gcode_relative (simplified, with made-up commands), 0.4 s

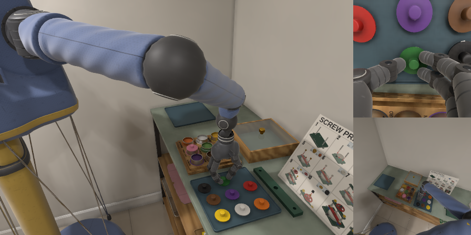R 520 -641 35, 0 0 -100, -90 44 1, 20, tips 0 -22 176, 15 20 178, -15 20 178. Camera -100 -1161 749, 53 70 -47, 77 -63 -6

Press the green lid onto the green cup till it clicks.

G91 G1 X0.0 Y0.2 Z-0.6 A0.0 B0.0 C0.0 S12.6
M100 (thumb) 0.0 3.4 1.0
M100 (index) 0.0 -3.8 1.1
M100 (middle) 0.0 -5.4 -0.1
